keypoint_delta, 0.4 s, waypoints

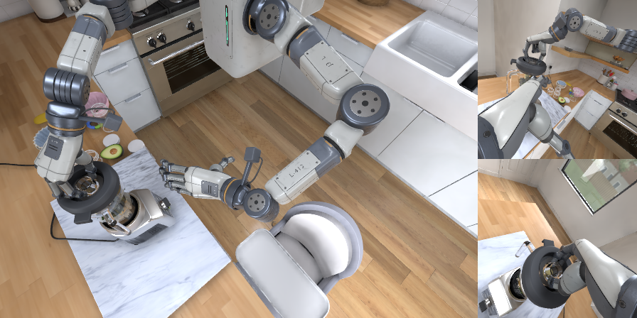R -346 503 230, -6 100 -2, -37 -4 -93, 28, tips 15 24 124, 25 66 126, 6 68 125, -10 43 56, -22 42 51. L -97 523 309, -24 52 82, 97 17 18, 96, tips 15 37 106, 21 -130 107, 4 -131 108, -12 -131 104, -31 -125 83. Camera 1825, 1 86 51, 100 -1 0

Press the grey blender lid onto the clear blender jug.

R500502500496500489506501513t500502499i499499499m499499499r500500500l500500500 L500500500t500500500i500500500m500500500r500500500l500499501
